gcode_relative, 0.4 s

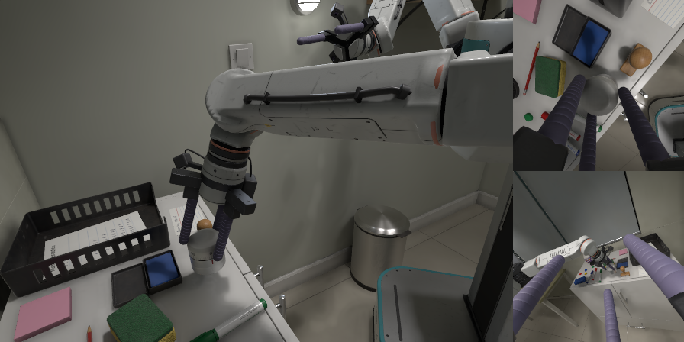R 459 154 368, 49 87 -4, 82 -45 35, 103. L 605 509 87, 30 15 -94, 0 -99 -16, 60. Camera 367 868 407, 32 -85 -42, -95 -32 -7

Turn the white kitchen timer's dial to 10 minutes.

T1 G91 G1 X-4.0 Y54.7 Z-18.9 A3.7 B-3.4 C1.0 S90.0
T2 G91 G1 X-3.3 Y-17.8 Z73.0 A-5.2 B2.9 C2.1 S52.0
